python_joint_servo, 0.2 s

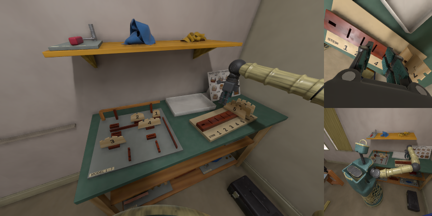R joints 114 56 71 88 -77 -92 -13, 802 -427 1079, 0 0 -100, 68 -73 0, 36. Torso joints 619. Base. Head 1 36. Camera 138 1 1484, 81 2 -58, 2 -100 0
arm.servo_j([1.985, 0.976, 1.248, 1.528, -1.346, -1.606, -0.230])
arm.gripper.move(0.036)
torso.move(0.619)
base.move(0.000, 0.000, 0.000)
head.move(0.021, 0.621)

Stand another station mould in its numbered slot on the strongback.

arm.servo_j([1.983, 0.947, 1.258, 1.600, -1.331, -1.588, -0.243])
head.move(0.020, 0.621)
